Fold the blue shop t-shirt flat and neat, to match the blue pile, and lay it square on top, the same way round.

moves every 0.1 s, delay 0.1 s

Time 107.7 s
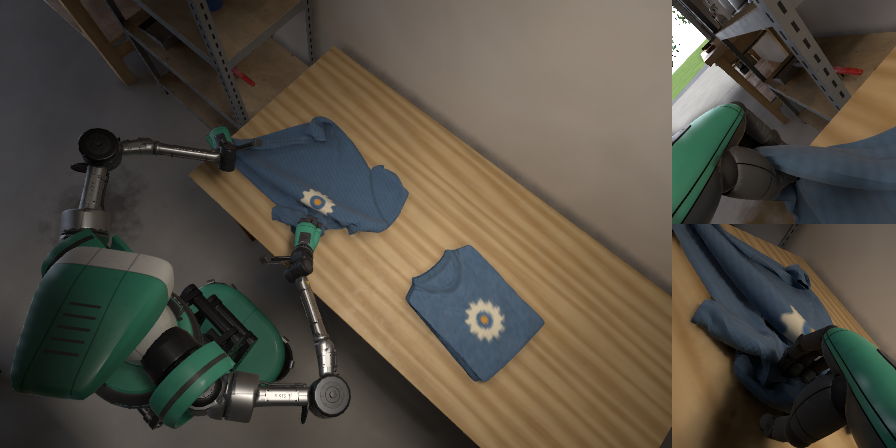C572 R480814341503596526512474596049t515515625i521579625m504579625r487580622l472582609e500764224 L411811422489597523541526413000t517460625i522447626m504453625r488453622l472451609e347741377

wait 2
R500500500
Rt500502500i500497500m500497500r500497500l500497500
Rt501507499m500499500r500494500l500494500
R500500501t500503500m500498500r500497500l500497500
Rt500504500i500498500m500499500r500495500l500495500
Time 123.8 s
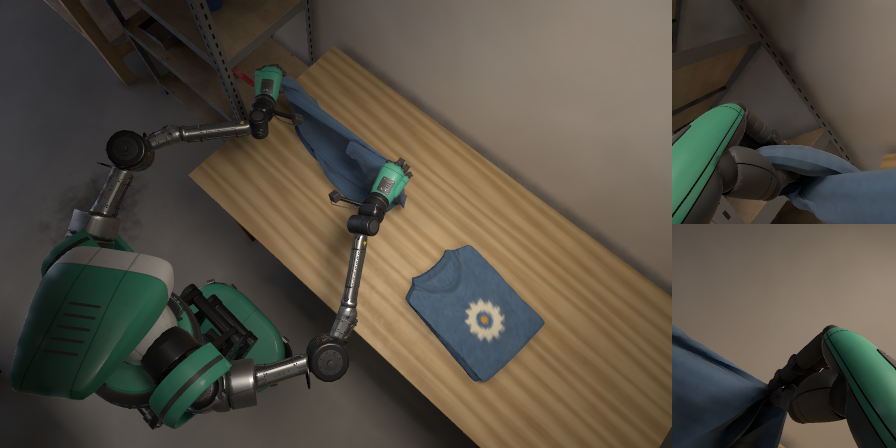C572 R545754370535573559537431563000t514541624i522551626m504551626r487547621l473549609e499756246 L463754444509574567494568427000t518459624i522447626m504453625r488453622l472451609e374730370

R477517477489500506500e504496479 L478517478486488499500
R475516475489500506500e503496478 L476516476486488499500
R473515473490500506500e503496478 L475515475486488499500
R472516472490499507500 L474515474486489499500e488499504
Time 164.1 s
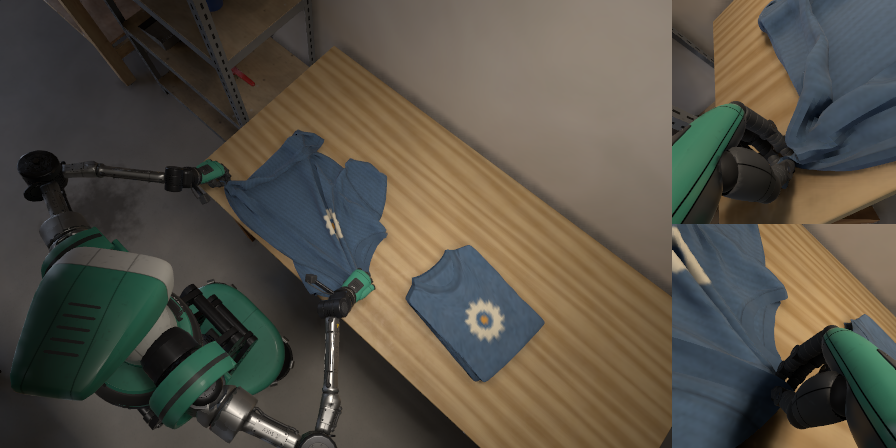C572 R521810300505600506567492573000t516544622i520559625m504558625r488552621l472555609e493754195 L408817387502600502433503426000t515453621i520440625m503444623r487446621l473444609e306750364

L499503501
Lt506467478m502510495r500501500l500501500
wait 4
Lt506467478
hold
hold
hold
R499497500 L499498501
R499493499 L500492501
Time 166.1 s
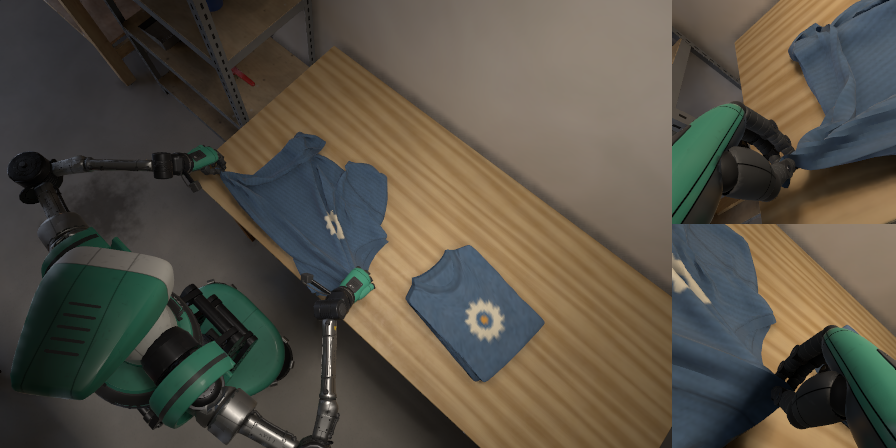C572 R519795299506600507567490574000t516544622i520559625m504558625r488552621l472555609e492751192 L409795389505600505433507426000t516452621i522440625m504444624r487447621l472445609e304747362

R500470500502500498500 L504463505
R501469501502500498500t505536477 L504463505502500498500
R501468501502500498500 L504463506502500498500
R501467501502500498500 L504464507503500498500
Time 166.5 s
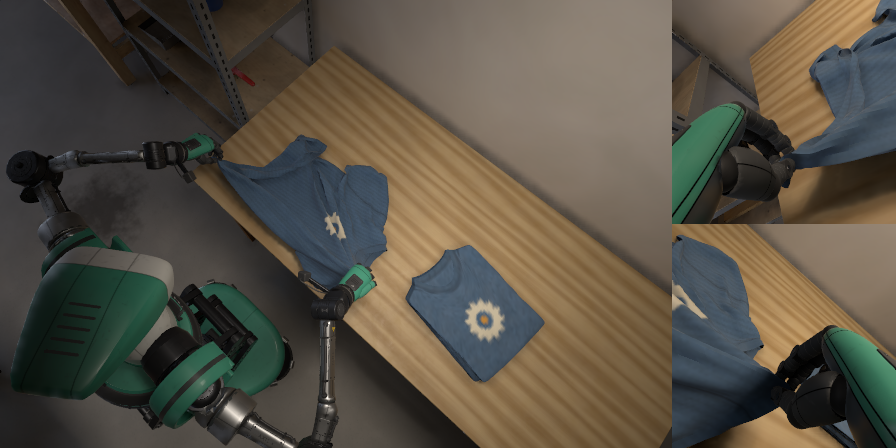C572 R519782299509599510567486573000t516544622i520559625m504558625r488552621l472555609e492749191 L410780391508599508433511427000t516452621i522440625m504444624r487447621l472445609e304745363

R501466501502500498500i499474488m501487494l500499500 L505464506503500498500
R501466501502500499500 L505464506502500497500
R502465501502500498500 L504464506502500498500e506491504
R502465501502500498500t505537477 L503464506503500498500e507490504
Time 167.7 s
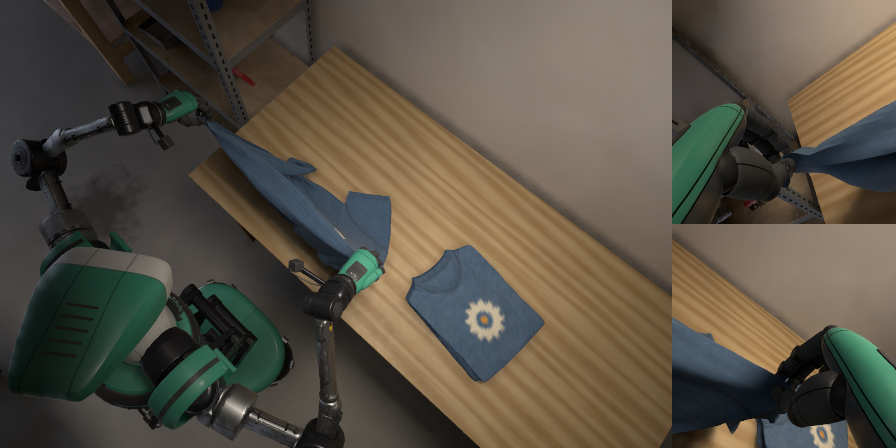C572 R521740300517597519565475572000t516544622i520559626m503558625r488551621l472554609e496744200 L414735397517597519435525429000t516452621i522440625m504444624r487447621l472445609e313735367

R499467498505500496500 L499464499504500496500
R498467497505500496500 L498464499505500496500
R498467497504500496500e501491505 L497463499505499495500e503489498
R497467497504500495500t506537476 L497463498505500496500
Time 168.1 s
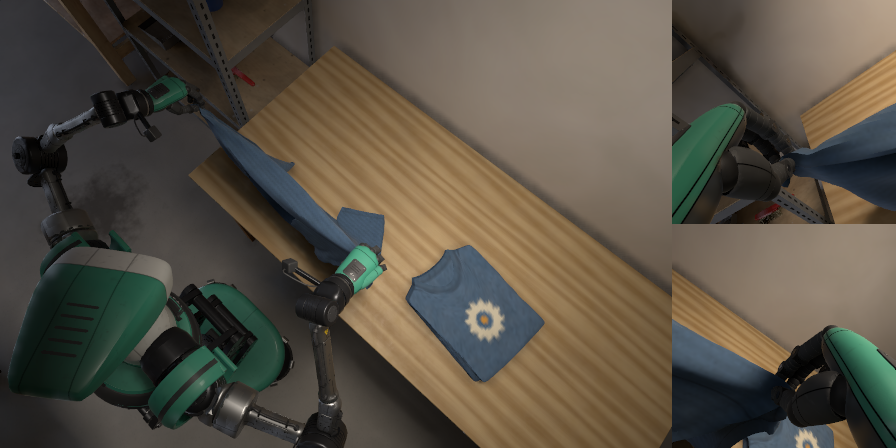C572 R520726300523594525563466570000t516544622i520559626m503558626r488551621l472554609e497742203 L414721397522594525436533430000t516452621i522440625m504444624r487447621l472445609e316732368

R497467497505500495500 L496463498504500496500
R496466496505500496500 L497463497504500496500
R496467496504500496500l500499500 L496464496505500495500
R496466495505500496500 L495464496505500495500
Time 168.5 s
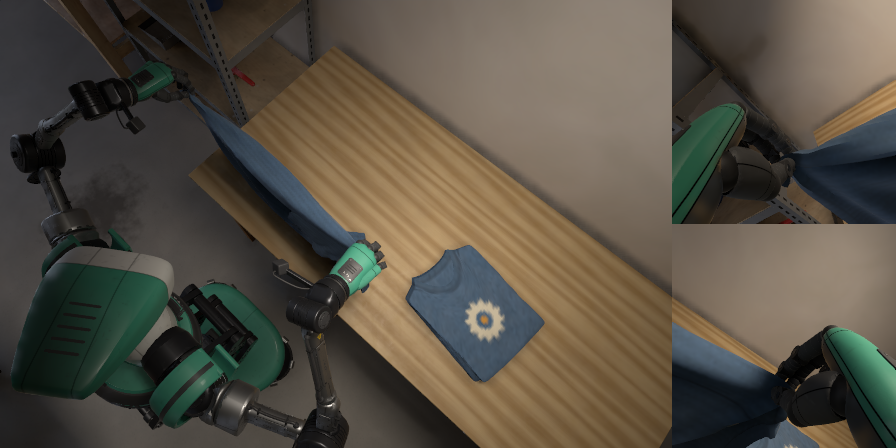C572 R519712299528591531561458567000t516544622i520559626m503558626r488551621l472554609e498738205 L413706396528591530439541432000t516451621i522440625m504444624r487447621l472445609e318727368

R496467495505500496500 L495464496505500496500
R496466495505500496500 L495464496505500496500e506485497
R495467495504500496500 L495463495505500496500
R495468494504501496500 L494464495505500496500
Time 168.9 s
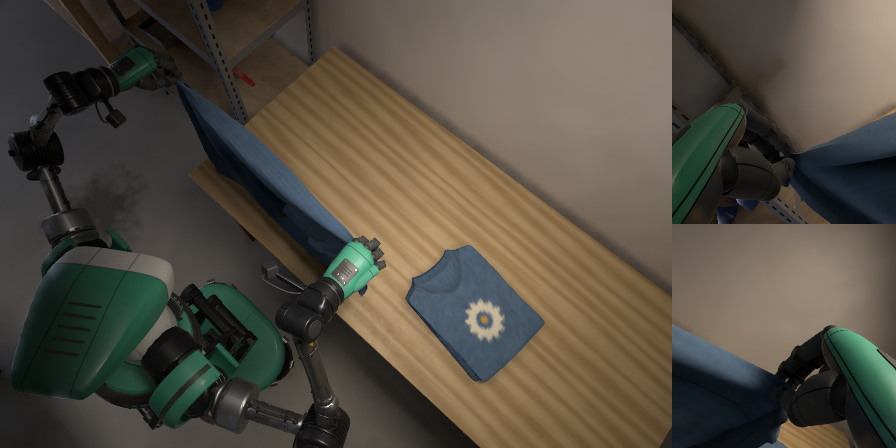C572 R518699297533587537558450564000t516545622i520559626m503558626r488551621l472553609e498734209 L411691395533587536441549436000t516451621i522440625m504444624r487447621l472445609e320723367

R494470495504500496500 L494468494504500496500
R496474495504500496500e498489503 L494472495503499496500
R497480497503500497500 L496478496503500497500
R498486497502500498500 L497484497502500498500
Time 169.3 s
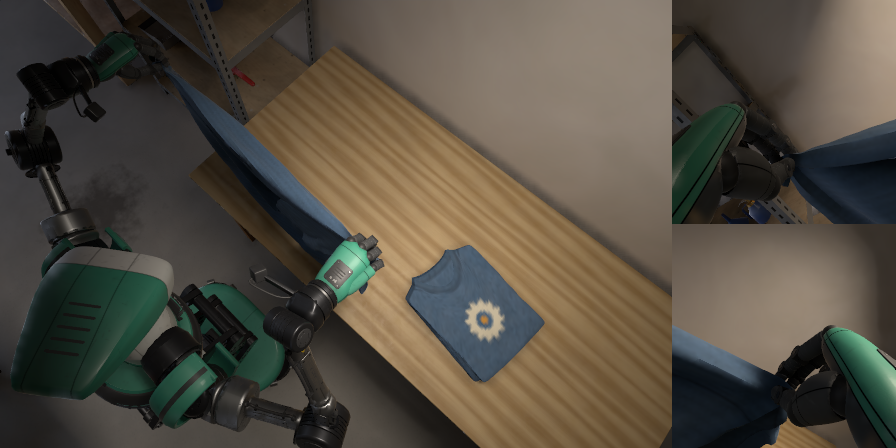C572 R516687295538583541556444561000t516545622i520559626m503558626r488551621l472553609e498730212 L409678393537583541444555438000t516451621i522440626m504444624r487447621l472445609e322718366

R498493499501500499500 L498491498
R499497499 L499497500
hold
hold
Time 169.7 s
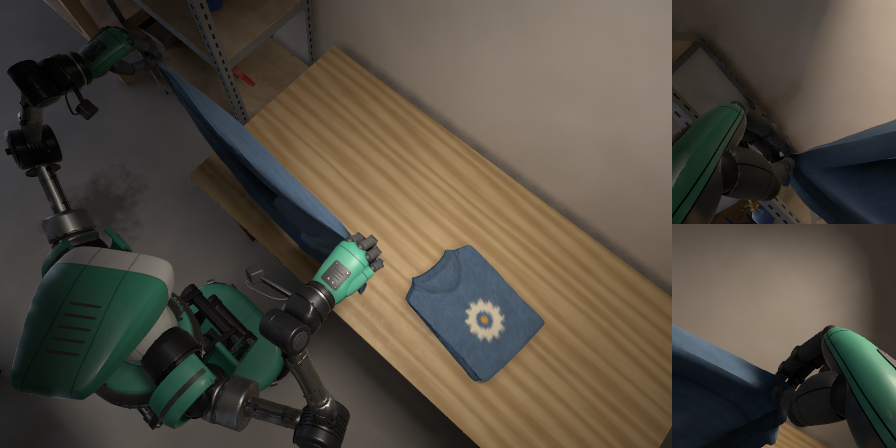C572 R515684295539582542555443561000t516545622i520559626m503558626r488551621l472553609e498728213 L408675392538582542445557439000t516451621i522440626m504444624r487447621l472445609e323716366

hold
hold
hold
hold
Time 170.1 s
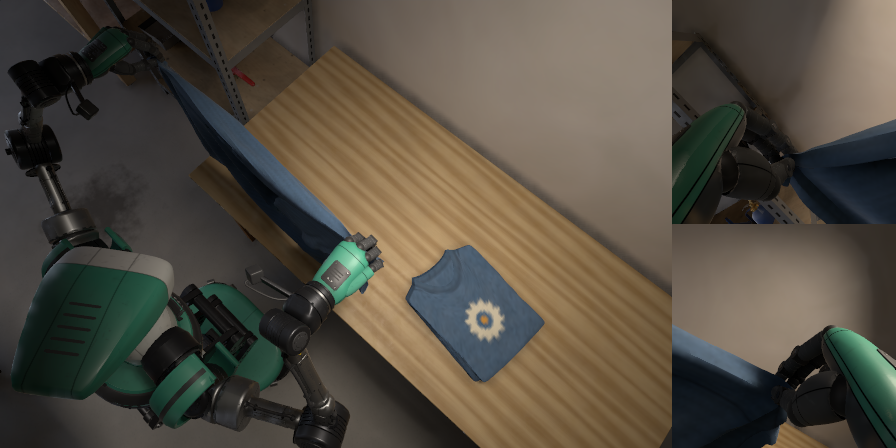C572 R515684295539582542555443561000t516545622i520559626m503558626r488551621l472553609e498728213 L408675392538582542445557439000t516451621i522440626m504444624r487447621l472445609e323716366

hold
hold
hold
hold
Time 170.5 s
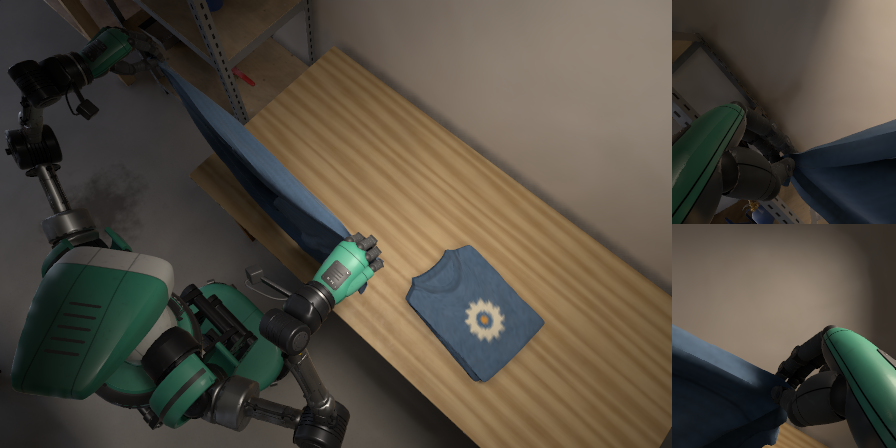C572 R515684295539582542555443561000t516545622i520559626m503558626r488551621l472553609e498728213 L408675392538582542445557439000t516451621i522440626m504444624r487447621l472445609e323716366

hold
hold
hold
hold
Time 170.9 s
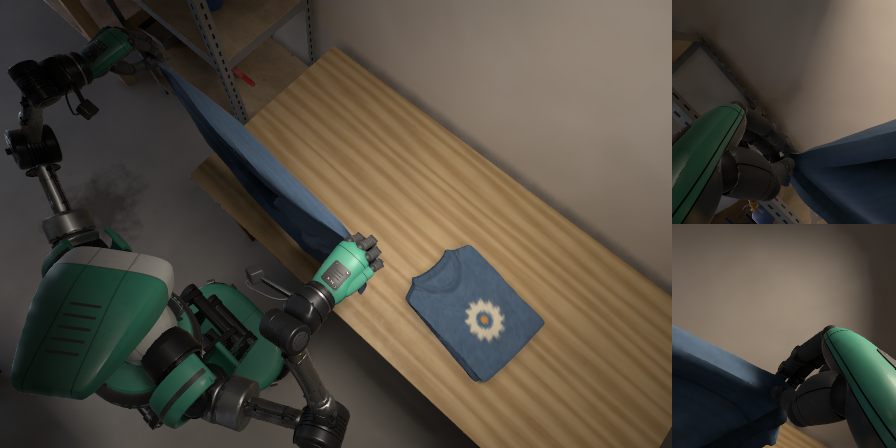C572 R515684295539582542555443561000t516545622i520559626m503558626r488551621l472553609e498728213 L408675392538582542445557439000t516451621i522440626m504444624r487447621l472445609e323716366

hold
hold
hold
hold
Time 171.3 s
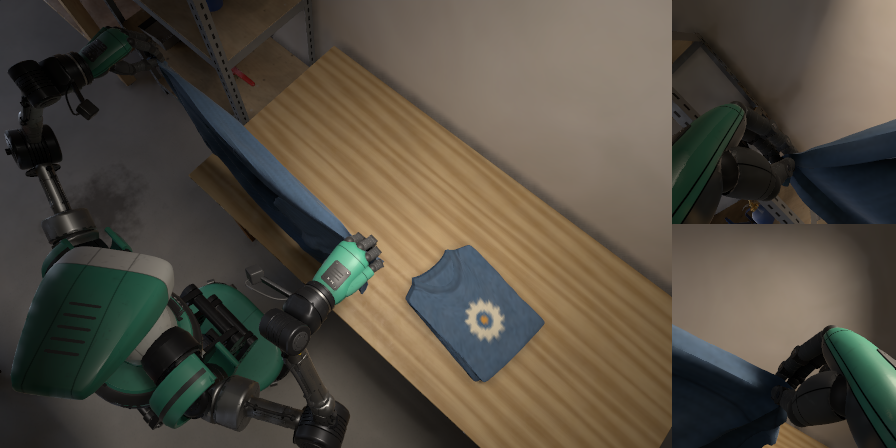C572 R515684295539582542555443561000t516545622i520559626m503558626r488551621l472553609e498728213 L408675392538582542445557439000t516451621i522440626m504444624r487447621l472445609e323716366

hold
hold
hold
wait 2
B496499500
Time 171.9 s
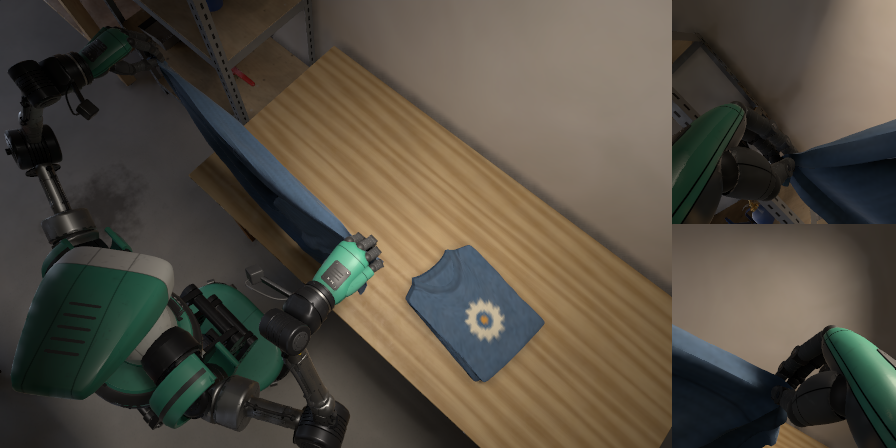C572 R515684295539582542555443561000t516545622i520559626m503558626r488551621l472553609e498728213 L408675392538582542445557439000t516451621i522440626m504444624r487447621l472445609e323716366

B483498501
B467496503
B455495504
B452494504
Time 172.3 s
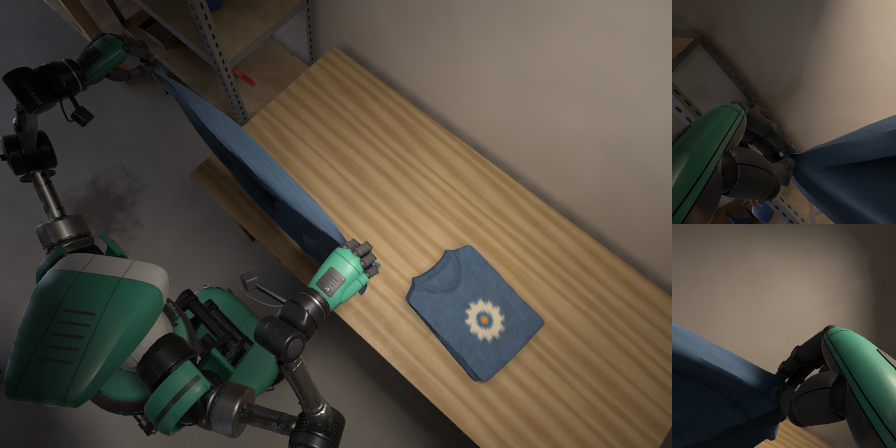C572 R511685290538582542555443561000t516545622i520559626m503558626r488551621l472553609e494728208 L404676387538583541445556438000t516451621i522440626m504444624r487447621l472445609e319716360

B458495503
B473497502
hold
hold
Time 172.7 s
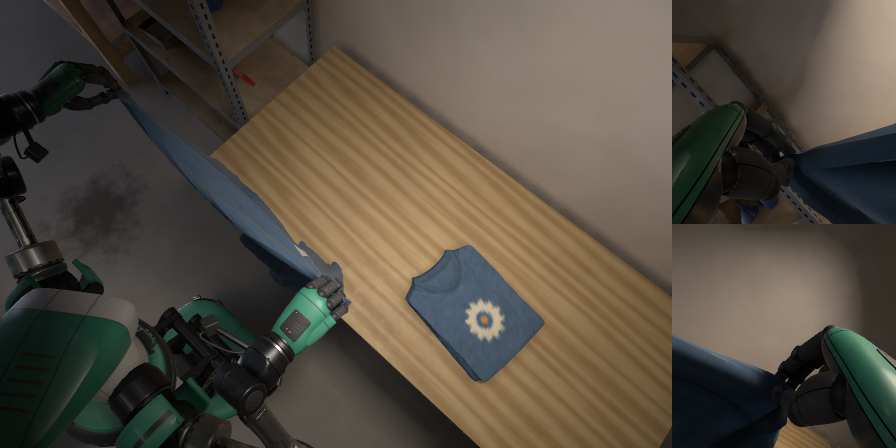C572 R500683275539581543554442561000t516545622i520559626m503558626r488551621l472553609e485728195 L391674371538582543446557439000t516451621i522440626m504444624r487447621l472445609e308716346

hold
hold
hold
hold
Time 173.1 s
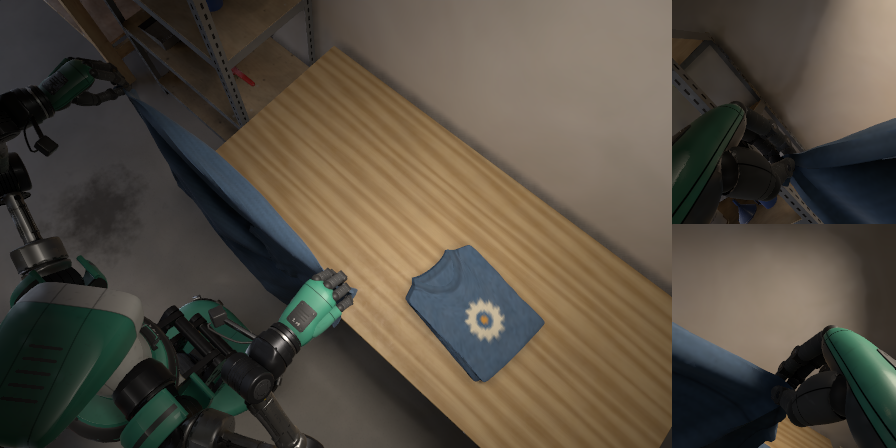C572 R501685278538582543554443561000t516545622i520559626m503558626r488551621l472553609e485728195 L393675374538583542445556438000t516451621i522440626m504444624r487447621l472445609e308716346

hold
hold
hold
hold
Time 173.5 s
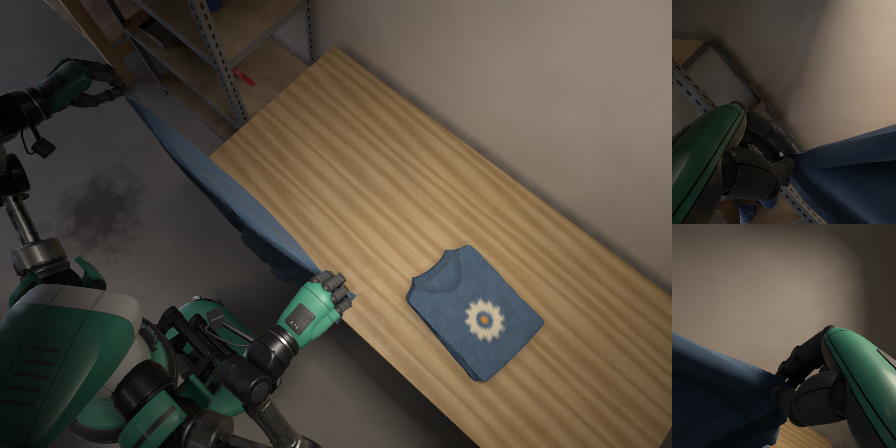C572 R501685278538582543554443561000t516545622i520559626m503558626r488551621l472553609e485728195 L393675374538583542445556438000t516451621i522440626m504444624r487447621l472445609e308716346

hold
hold
R497500496499500501500 L497500497499500501500
R494501492498500502500 L494501495498500502500
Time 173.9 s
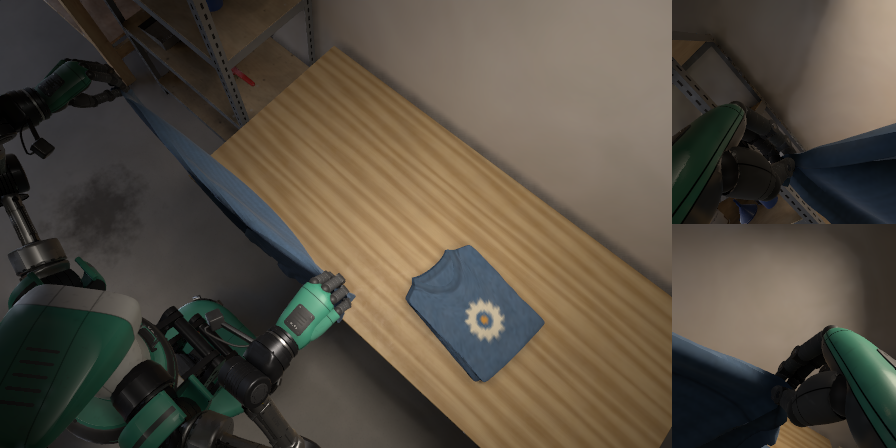C572 R501684277538582543554443561000t516545622i520559626m503558626r488551621l472553609e485728195 L393675374538583542445556438000t516451621i522440626m504444624r487447621l472445609e308716346

R489501486497500503500 L488501490497500503500
R485502481495501504500 L484502486496501504500
R483503479494501506500 L482504484495501505500
R484505480493501506500 L483506485494501506500
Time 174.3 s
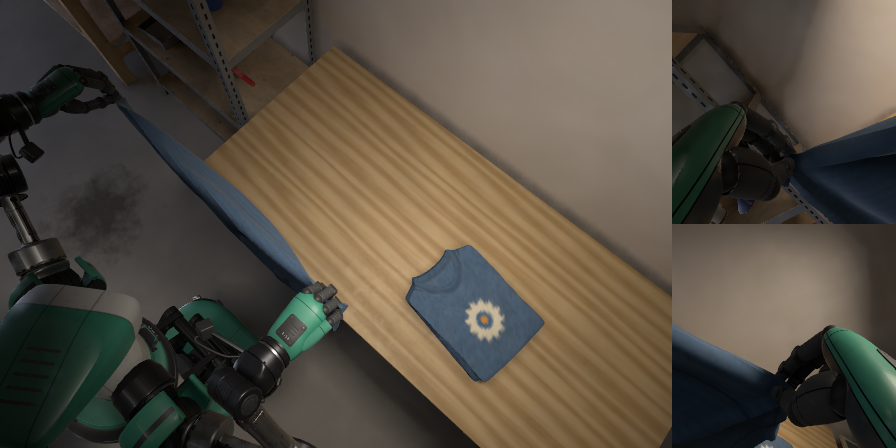C572 R496686271535586538557449564000t516545622i520559626m503558626r488551621l472553609e484728194 L388676369534586538442551436000t516451621i522440626m504444624r487447621l472445609e307716345

R489507486493501506500 L488508490493500506500
R494509492493500506500 L494509494494500506500
R498511497494500506500 L498511497494500506500
R499513498495500505500 L499513498494501505500
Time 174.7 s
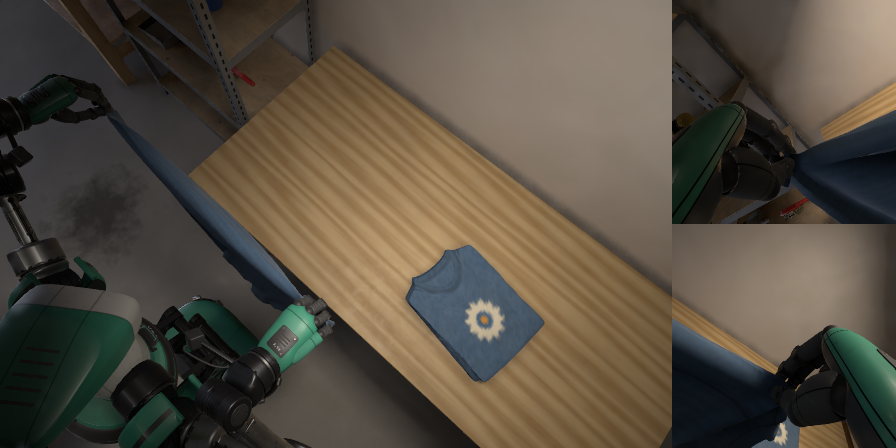C572 R492689266527592530562460568000t516545622i520559626m503558626r488551621l472553609e484726194 L383680365527591530439540432000t516451621i522440626m504444624r487447621l472445609e306716345

R499516499495500505500 L499516499495500505500
R499518499494500505500 L498518499495500505500
R499520499494500505500 L498520499495500505500
R499522499495500505500 L499522499494500505500e494506500
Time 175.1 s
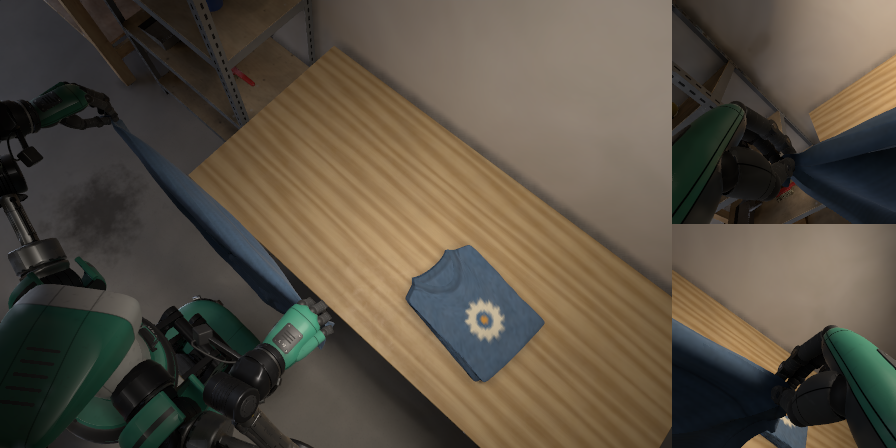C572 R491696265521595522564470570000t516545622i520559626m503558626r488551621l472553609e484728193 L382688364520595523436531429000t516451621i522440626m504444624r487447621l472445609e307717346

R499524499495500505500e499507490 L500524499494500505500
R500526499495500505500 L500525499495500504500
R500528499495500505500 L500528499495500504500
R500531500495500505500 L499530500495500505500
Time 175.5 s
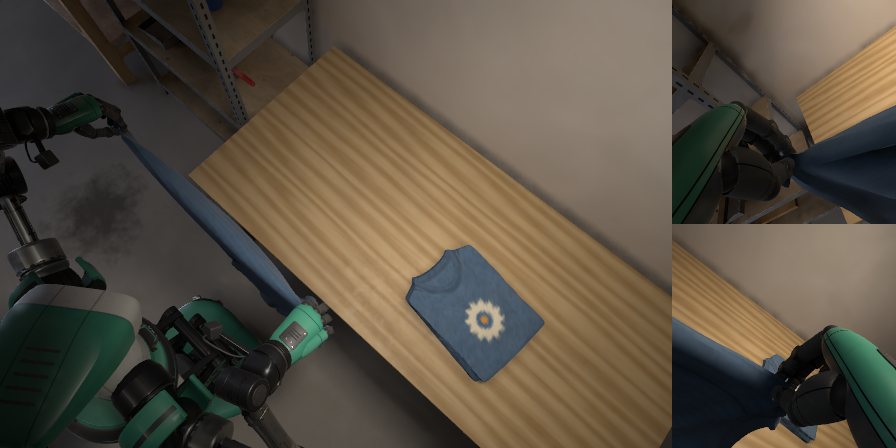C572 R491707265514598516566479572000t516545622i520559626m503558626r488551621l472553609e484731190 L382698364514598516434521428000t516451621i522440626m504444624r487447621l472445609e304720346

R500533500494500505500 L500532500494500505500
R500535500494500505500 L500533500495500505500
R500537499495500505500 L500536500495500505500
R500537500495500505500 L500536500495500505500
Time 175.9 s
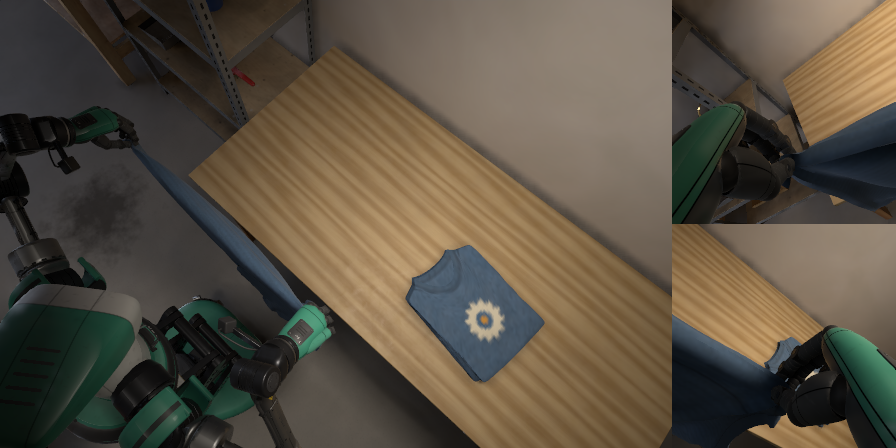C572 R491721265507599508567489574000t516545622i520559626m503558626r488551621l472553609e483736185 L382712364507599509433511426000t516451621i522440626m504444624r487447621l472445609e301725347

R500536500495500504500 L500535500495500504500
R500532500496500504500 L500531500495500504500
R500525500497500503500 L500524500496500503500
R500517500498500502500 L499517500498500502500
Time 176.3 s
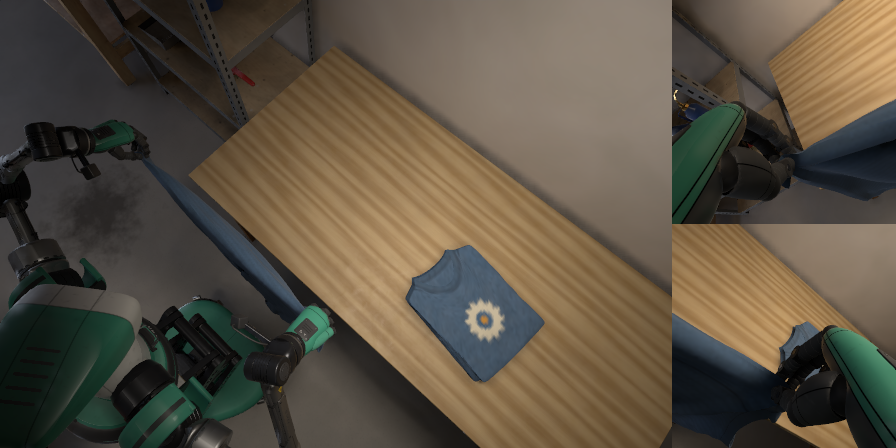C572 R491735265501600501567498574000t516545622i520559626m503558626r488551621l472553609e482740180 L382726364501600501433502426000t516451621i522440626m504444624r487447621l472445609e298731346

R500509500 L499509500
hold
hold
hold
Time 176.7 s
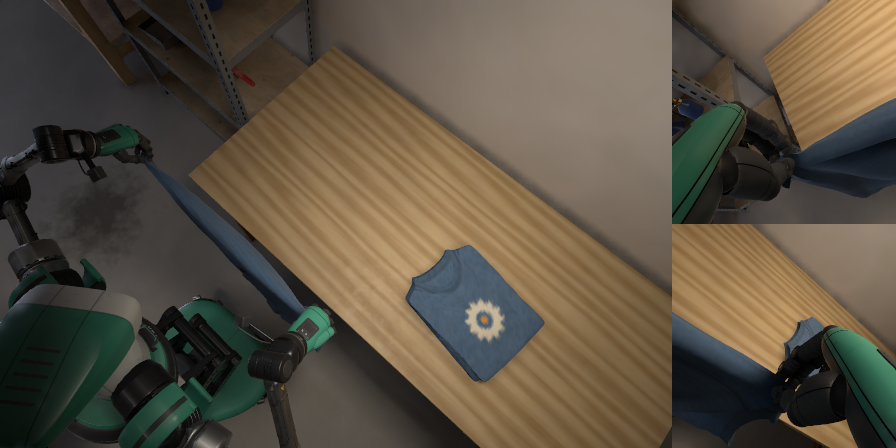C572 R491739265500600500567500574000t516545622i520559626m503558626r488551621l472553609e481741178 L382729364500600501433500426000t516451621i522439626m504444624r487447621l472445609e297732346

R500500500 L500500500
R500505500e502507502 L501505500e503507503
R501514501499500501500e505518506 L501513501499500501500e508520508
R502523501e508531511 L502522502e513533512
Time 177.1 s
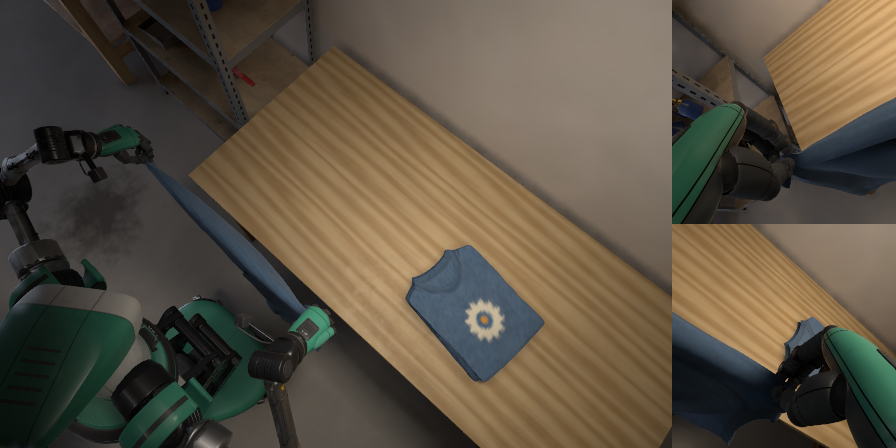C572 R491741265500600500567500574000t516544622i520559626m503558626r488551621l472553609e481742178 L382731364500600501433501426000t516451621i522439626m504444624r487447621l472445609e297733346

R502528502e509537511 L503528503e514540514
R501531502e508538509 L502531502e513543513
R500529500e507536508 L500529500e512540512
R500524499e508534510 L499524499e513537512
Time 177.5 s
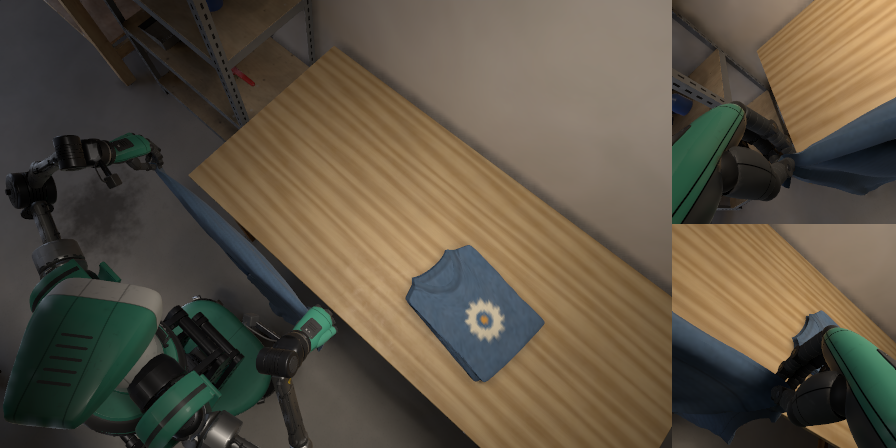C572 R492753266499600499567501574000t516545622i520559626m503558626r488551621l472553609e484756181 L383743365499600499433499426000t516451621i522439626m504444624r487447621l472445609e302748351

R499522499e509534511 L499522498e514535512
R499521499e510534514 L499521499e516535513
R499518499e512535518 L499518499e515531512
R499510498500500500500e513531522 L498510498e512522510
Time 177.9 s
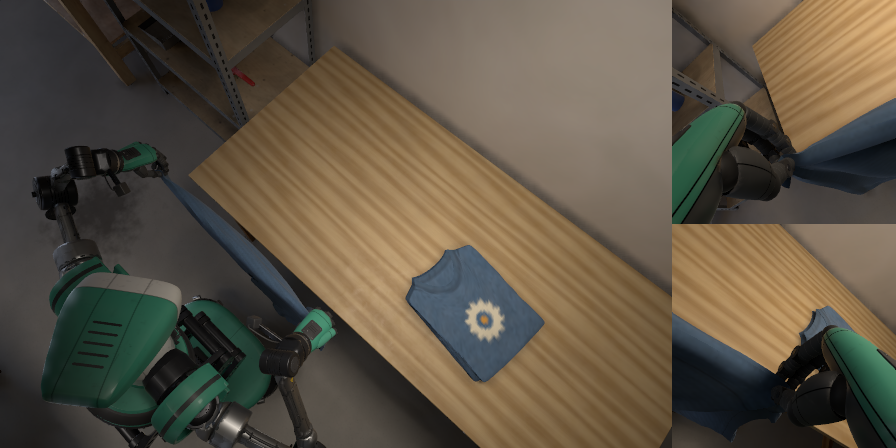C572 R491763265499600500567501574000t516545622i520559626m503558626r488551621l472553609e487770185 L383753365500600500433500426000t516451621i522439626m504444624r487447621l472445609e307764356

R498502497501500499500e509519516 L497501497501500500500
Re504507507 Le501502500
hold
hold
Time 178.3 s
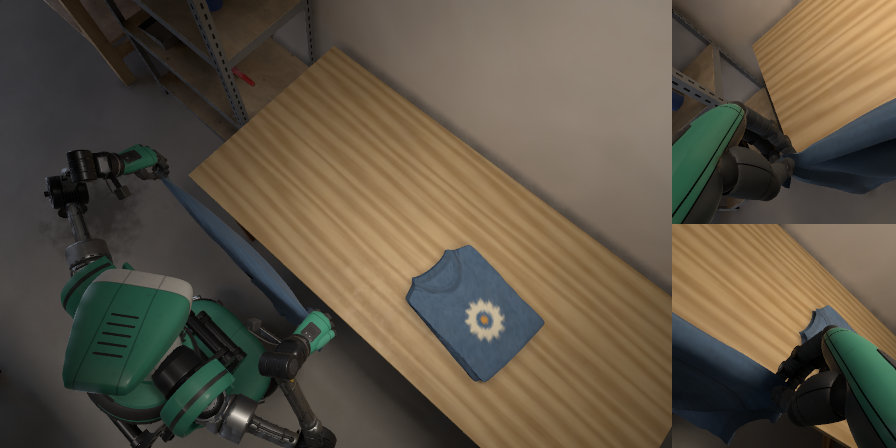C572 R491764265500600501567499574000t516545622i520559626m503558626r488551621l472553609e491779192 L382754364500600501433500426000t516451621i522439626m504444624r487447621l472445609e311769359

R500501500
hold
hold
hold
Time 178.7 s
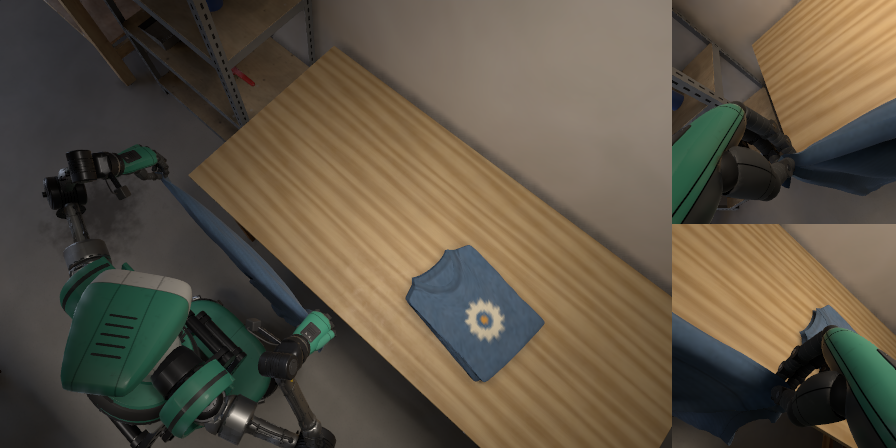C572 R491764265500600501567499574000t516545622i520559626m503558626r488551621l472553609e491778191 L382754364500600500433500426000t516451621i522439626m504444624r487447621l472445609e310769359

hold
hold
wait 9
B501500500
B505500500
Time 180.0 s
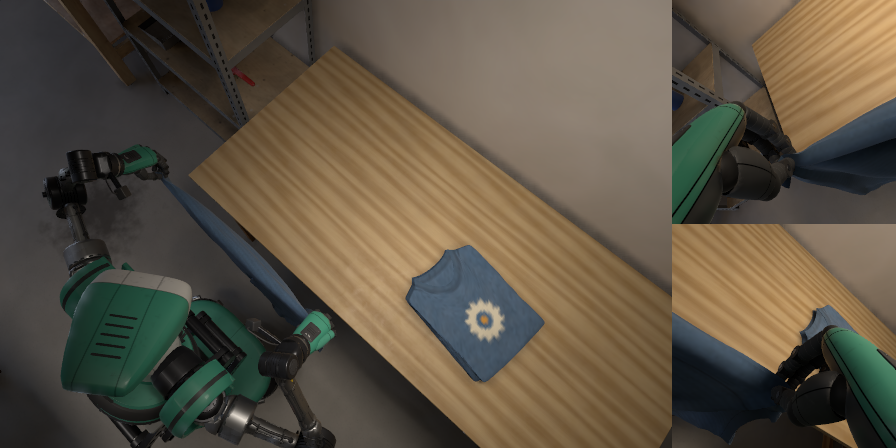C572 R491764265500600500567500574000t516545622i520559626m503558626r488551621l472553609e491778191 L382754364500600500433500426000t516451621i522439626m504444624r487447621l472445609e310769359

B511500500
B517500500
B522500500
B527500500
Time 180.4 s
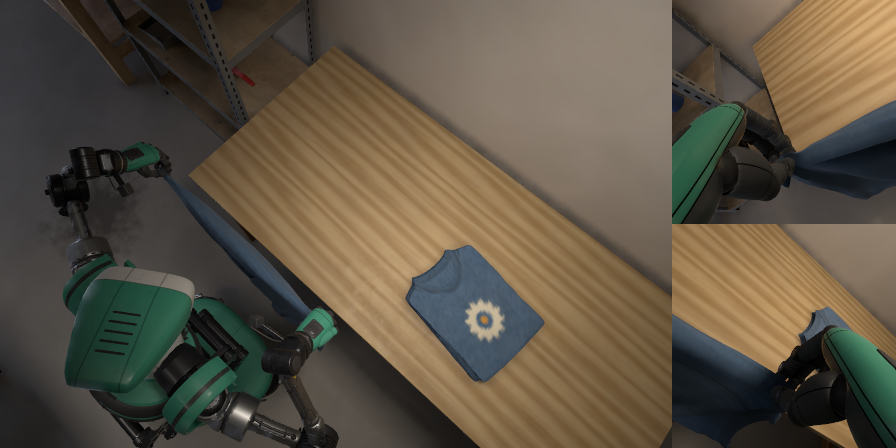C572 R493764267500600501567499574000t516545622i520559626m503558626r488551621l472553609e494778194 L384754366500600501433500426000t516451621i522439626m504444624r487447621l472445609e313769362

B532501500
B535501500
B538500500
L500500500 B540500500
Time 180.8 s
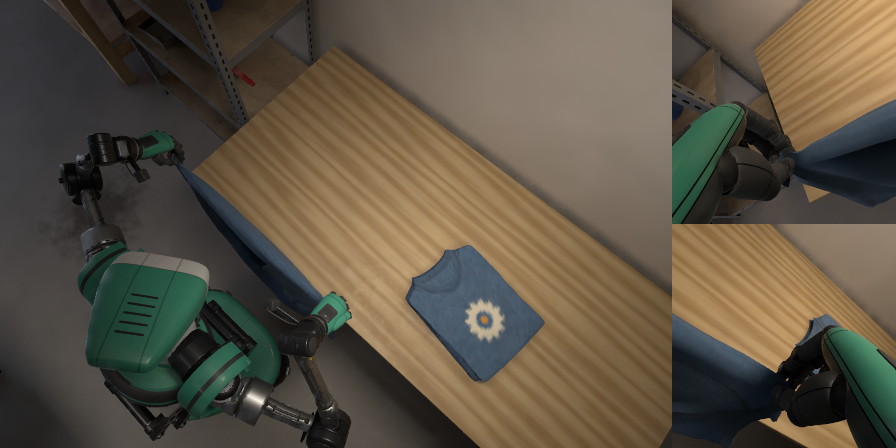C572 R501764277500600501567499574000t516545622i520559626m503558626r488551621l472553609e502778204 L393754376500600500433500426000t516451621i522439626m504444624r487447621l472445609e321769371

B541501499
B541501499
B541500500
B540500500
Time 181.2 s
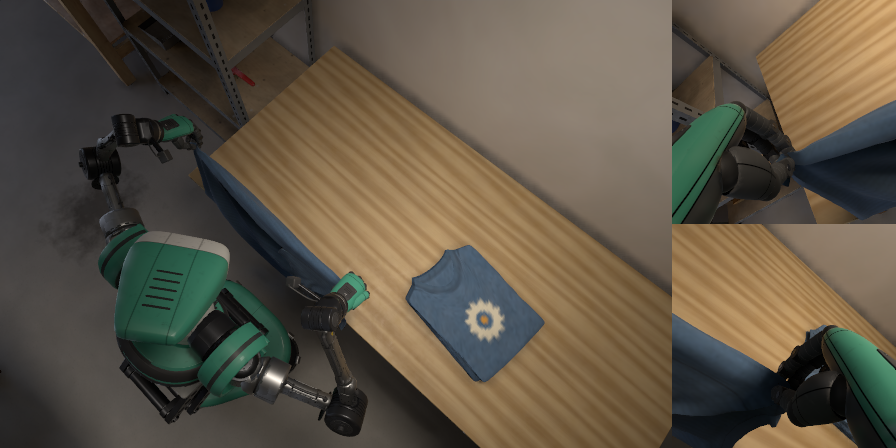C572 R513764289500600500567500574000t516545622i520559626m503558626r488551621l472553609e513778216 L404754388500600500433500426000t516451621i522439626m504444624r487447621l472445609e332769384

B537500500
B533501500
B529501500
B524500500
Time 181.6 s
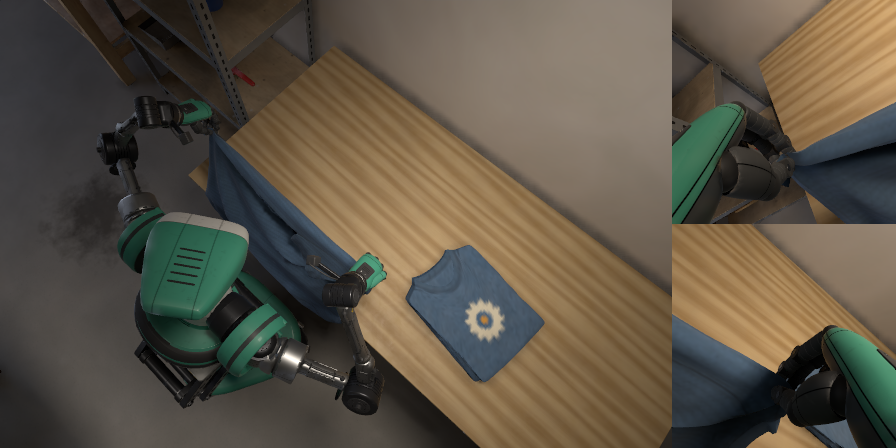C572 R523764301500600500567500574000t516545622i520559626m503558626r488551621l472553609e523778227 L414754400500600500433500426000t516451621i522439626m504444624r487447621l472445609e342769395

B519500500
B513500500
B508500500
hold
